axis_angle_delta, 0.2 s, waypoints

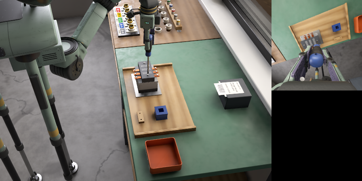R 569 -101 280, 0 0 -100, -48 -88 0, 31. Base. Camera 219 -1094 1012, 20 69 -69, 96 -30 -1

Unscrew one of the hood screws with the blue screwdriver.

position: -0.2 0.0 -0.5; rotation: 0.15 -0.13 0.98 3.0; gripper: 2.2
